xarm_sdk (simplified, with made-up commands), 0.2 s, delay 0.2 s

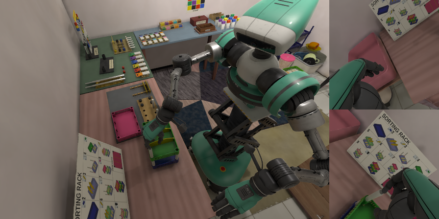R 607 110 235, 1 0 -100, 98 17 1, 20, tips 15 22 124, 15 72 126, 7 44 71, -10 41 61, -22 39 56. L 426 419 236, 0 -1 -100, -100 1 0, 96, tips 15 12 123, 21 -106 124, 4 -106 125, -13 -107 122, -28 -104 102. Base. Camera 668 486 907, -20 -62 -76, -94 35 -4
right.set_servo_cartesian([606.7, 110.5, 234.5, 179.5, 0.2, 100.0])
right.set_gripper_position(180)
right.move_thumb(15.2, 22.2, 124.2)
right.move_index(15.0, 71.5, 125.6)
right.move_middle(6.6, 43.6, 70.8)
right.move_ring(-9.8, 41.0, 60.8)
right.move_little(-21.9, 39.2, 55.7)
left.set_servo_cartesian([426.0, 418.5, 235.5, 179.8, -0.4, -90.4])
left.set_gripper_position(850)
left.move_thumb(15.0, 12.0, 123.1)
left.move_index(21.1, -105.7, 124.2)
left.move_middle(4.0, -106.2, 125.3)
left.move_ring(-12.5, -106.9, 121.5)
left.move_little(-28.1, -104.4, 102.2)
base.move(0.0, 0.0, 0.0)

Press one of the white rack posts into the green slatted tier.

right.set_servo_cartesian([602.7, 109.4, 216.5, 179.7, 0.2, 100.0])
right.set_gripper_position(184)
right.move_thumb(15.2, 21.7, 124.2)
right.move_index(14.9, 71.6, 125.5)
right.move_middle(6.5, 43.2, 73.3)
right.move_ring(-9.8, 38.9, 63.7)
right.move_little(-20.9, 39.2, 57.4)
left.set_servo_cartesian([425.9, 418.4, 235.7, 179.8, -0.4, -90.4])
base.move(0.1, 0.2, 0.0)
